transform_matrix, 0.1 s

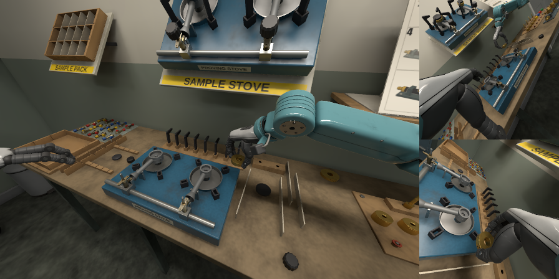R 553 -89 146, 6 1 -100, 84 53 6, 40, tips 15 17 124, 21 72 125, 4 73 125. L 411 384 186, 18 -19 -96, -65 72 -26, 96, tips 16 36 106, 21 -130 107, 4 -130 108. Base. Head 0 33. Camera 212 0 438, 84 0 -54, 0 -100 0
right matrix: -0.532 0.845 0.056 0.553 0.847 0.532 0.014 -0.089 -0.018 0.055 -0.998 0.146; gripper: 0.040; thumb: 0.015 0.017 0.124; index: 0.021 0.072 0.125; middle: 0.004 0.073 0.125
left matrix: -0.740 -0.648 0.181 0.411 -0.672 0.715 -0.191 0.384 -0.006 -0.262 -0.965 0.186; gripper: 0.096; thumb: 0.016 0.036 0.106; index: 0.021 -0.130 0.107; middle: 0.004 -0.130 0.108
base: 0.000 0.000 0.000
head: 0.000 0.571

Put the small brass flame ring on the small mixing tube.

right matrix: -0.579 0.814 0.030 0.555 0.815 0.579 0.008 -0.036 -0.011 0.029 -1.000 0.146; gripper: 0.026; thumb: 0.015 0.033 0.121; index: 0.020 0.063 0.123; middle: 0.004 0.066 0.124
left matrix: -0.741 -0.647 0.181 0.410 -0.672 0.715 -0.192 0.384 -0.005 -0.263 -0.965 0.186; thumb: 0.015 0.036 0.107; index: 0.021 -0.129 0.107
head: -0.002 0.572
